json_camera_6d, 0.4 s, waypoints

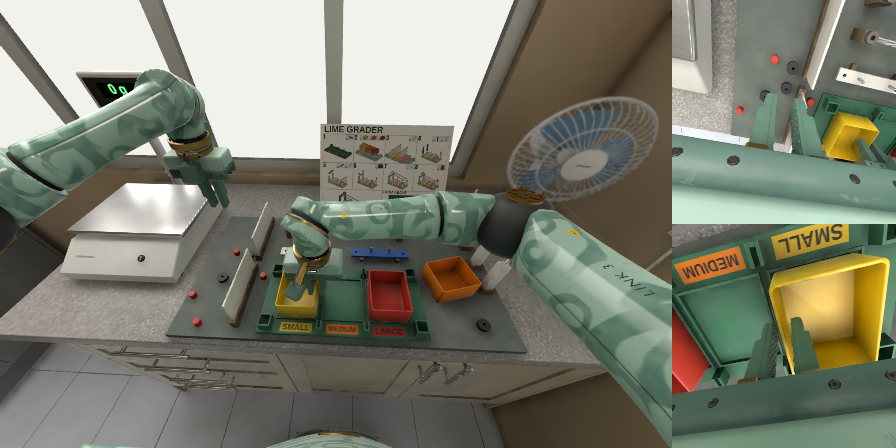R -44 148 510, 0 72 69, -100 -4 3, 16. L -268 -53 513, 0 71 70, 100 3 -3, 16. Base. Camera 532, 0 -72 -70
{"right": {"position": [-0.044, 0.148, 0.510], "rotation": [-0.047, 0.693, -0.720, -0.999, -0.035, 0.031], "gripper": 0.016}, "left": {"position": [-0.268, -0.053, 0.513], "rotation": [0.046, -0.702, 0.711, 0.999, 0.034, -0.032], "gripper": 0.016}, "base": [0.000, 0.000, 0.000]}

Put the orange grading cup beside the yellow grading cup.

{"right": {"position": [-0.014, 0.112, 0.475], "rotation": [-0.047, 0.692, -0.720, -0.999, -0.036, 0.031], "gripper": 0.026}, "left": {"position": [-0.268, -0.053, 0.513], "rotation": [0.045, -0.708, 0.705, 0.999, 0.028, -0.036], "gripper": 0.016}, "base": [0.000, 0.000, 0.000]}
